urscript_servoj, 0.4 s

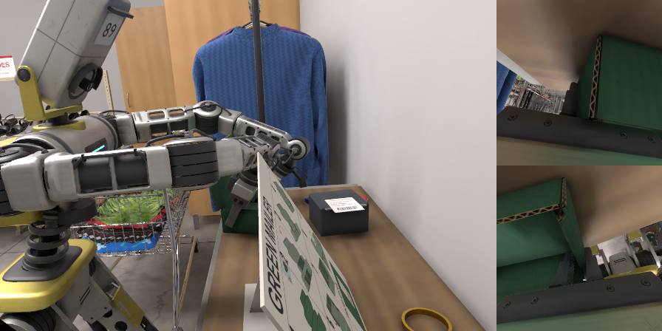R joints 92 1 -101 68 123 -86 -101, 389 65 47, -44 13 -89, -29 -96 1, 20. L joints 94 20 -123 50 -61 112 7, 453 259 34, -65 21 -73, -29 -96 -1, 9. Torso joints 375. Base. Camera 432 -793 423, 1 96 -27, 100 -3 -7
servoj([1.6012, 0.0261, -1.7580, 1.1822, 2.1445, -1.4988, -1.7598]) # right
rq_move(209) # right
servoj([1.6423, 0.3573, -2.1459, 0.8695, -1.0627, 1.9560, 0.1221]) # left
rq_move(233) # left
set_torso([0.375])
set_base([0.000, 0.000, 0.0000])

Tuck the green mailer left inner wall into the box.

servoj([1.4958, 0.0044, -1.7043, 0.9841, 2.2463, -1.6387, -1.8958]) # right
rq_move(238) # right
servoj([1.5937, 0.3201, -2.1559, 0.7837, -1.0532, 1.9911, 0.0855]) # left
rq_move(235) # left
set_torso([0.374])
set_base([0.000, 0.000, 0.0001])
